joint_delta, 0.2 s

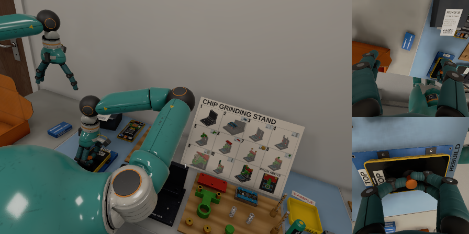R joints 134 45 -90 121 -72 73 111, 348 2 39, -10 2 -100, -98 19 10, 6, tips 0 -13 129, 12 8 131, -12 10 131. L joints 149 71 -92 88 -62 101 -42, 526 213 242, 0 0 -100, 0 -100 0, 126, tips 0 75 145, 12 -74 147, -12 -74 147. Torso joints 342. Base. Camera -237 -314 687, 84 4 -54, 14 -98 16

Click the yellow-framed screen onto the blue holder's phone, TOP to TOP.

R495498496500493496502494t500511494i500491495m500489494 L500500500499500500499500
